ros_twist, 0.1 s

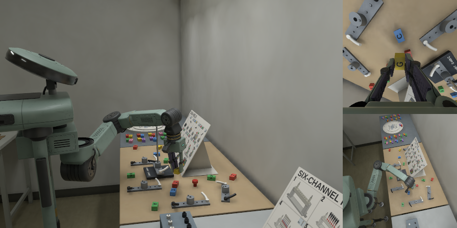R 653 0 961, 14 9 -99, -57 82 -1, 23. Base. Camera 157 -1210 1478, 36 91 -20, 93 -37 -2

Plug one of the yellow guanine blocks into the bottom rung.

twist: {linear: {x: -0.035, y: 0.228, z: 0.017}, angular: {x: 0.05, y: -0.05, z: 1.07}}
gripper: {position: 0.000}
cmd_vel: {linear: {x: 0.000, y: 0.000}, angular: {z: 0.00}}
